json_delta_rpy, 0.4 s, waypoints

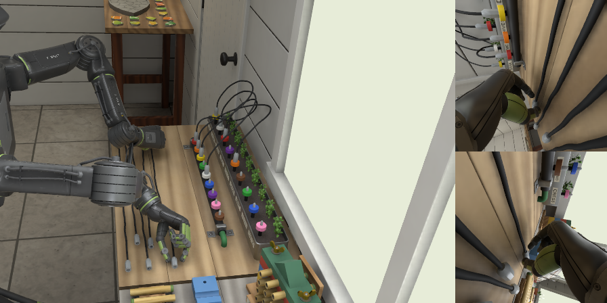R 497 -225 16, -5 -79 -61, 100 -7 1, 10, tips 15 29 124, 16 64 125, 6 43 75, -10 40 66, -22 39 59. L 497 319 15, 1 79 -61, -100 1 0, 11, tips 15 -28 125, 15 -64 125, 6 -44 74, -10 -40 66, -22 -39 60. Base. Camera 327 -1168 936, 24 82 -53, 97 -23 9

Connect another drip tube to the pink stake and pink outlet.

{"right": {"position": {"x": -0.4, "y": -0.1, "z": -4.9}, "rotation": {"roll": 0.0, "pitch": 0.1, "yaw": 0.0}, "grip": 0.09, "thumb": {"thumb_x": 0.6, "thumb_y": 2.6, "thumb_z": -0.5}, "index": {"index_x": -0.1, "index_y": -1.7, "index_z": -0.4}, "middle": {"middle_x": 0.0, "middle_y": 0.0, "middle_z": 0.2}, "ring": {"ring_x": 0.0, "ring_y": 0.0, "ring_z": -0.5}, "little": {"little_x": 0.2, "little_y": 0.0, "little_z": 0.1}}, "left": {"position": {"x": -0.4, "y": -0.2, "z": -4.2}, "rotation": {"roll": 0.0, "pitch": -0.1, "yaw": 0.4}, "index": {"index_x": -0.5, "index_y": -0.1, "index_z": 0.0}, "middle": {"middle_x": 0.0, "middle_y": 0.1, "middle_z": 0.0}, "ring": {"ring_x": 0.0, "ring_y": 0.0, "ring_z": 0.1}, "little": {"little_x": 0.2, "little_y": 0.0, "little_z": 0.1}}, "base": {"forward": 0.0, "left": 0.5, "turn_left": 0.0}}
